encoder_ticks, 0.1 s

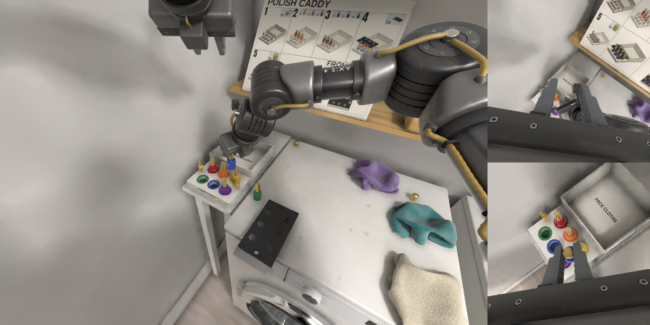R joints 110 9 -108 94 -54 -10 -34, 626 9 167, 48 28 -83, 50 -86 0, 15. L joints 148 8 -105 100 -71 4 -2, 565 37 469, 78 -8 -63, -11 -99 -1, 35. Torso joints 703. Base. Head -3 41. Camera 134 -4 557, 75 -4 -66, -5 -100 0
3301,2151,819,3119,1428,1940,1661,15,3731,2142,857,3186,1241,2096,2021,35,703,0,0,2048,2014,2518

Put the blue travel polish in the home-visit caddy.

3290,2089,827,3051,1446,1961,1613,12,3731,2143,858,3186,1241,2096,2020,35,704,0,0,2048,2015,2517
